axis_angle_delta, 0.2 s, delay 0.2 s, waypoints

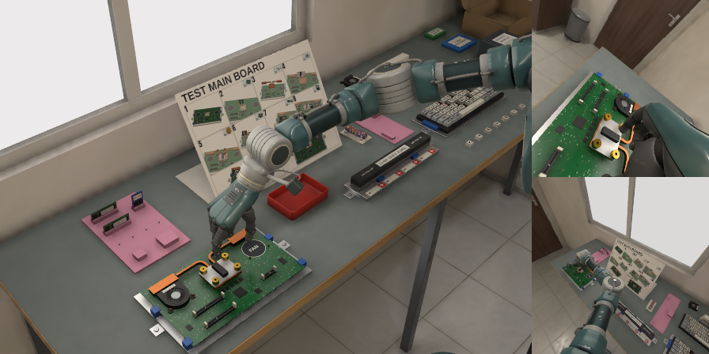R 613 206 885, 2 0 -100, 50 86 1, 42, tips 16 8 124, 15 86 125, 6 44 74, -10 40 65, -22 39 59. Base. Camera 227 1041 1802, 27 -73 -63, -94 -35 0

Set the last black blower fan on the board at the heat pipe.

position: 0.0 -0.1 0.0; gripper: 4.2; thumb: 0.0 0.0 0.0; index: 0.0 0.1 0.0; middle: 0.0 0.1 -0.1; ring: 0.0 0.0 0.0; little: 0.0 0.0 0.0
base: -7.5 -5.8 -2.7
